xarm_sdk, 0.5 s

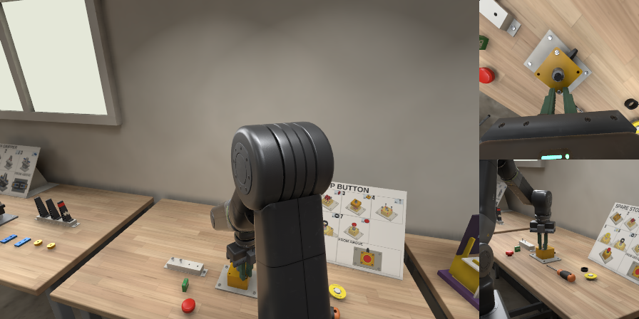R 400 250 68, 0 0 -100, 85 -53 0, 14. Base. Camera -85 41 639, 85 40 -34, 43 -90 0
arm.set_servo_cartesian([400.3, 250.3, 68.5, -179.9, 0.2, 58.0])
arm.set_gripper_position(111)
base.move(0.0, 0.0, 0.0)

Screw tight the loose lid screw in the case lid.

arm.set_servo_cartesian([400.5, 250.3, 68.3, -180.2, 0.0, 115.0])
base.move(0.1, 0.1, 0.0)
